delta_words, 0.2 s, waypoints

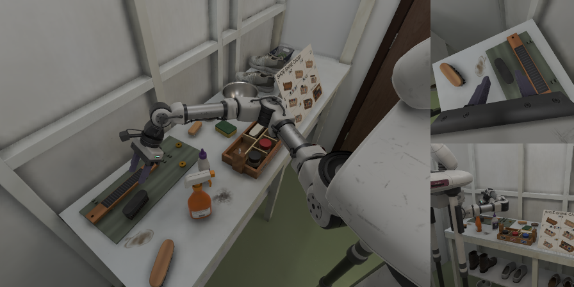R -277 623 492, -44 81 -38, -66 -1 75, 54. Base. Camera 795, -2 70 71, 100 3 0

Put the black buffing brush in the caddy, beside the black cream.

R left 21 down 33 near 18 ccw 10 B500500500
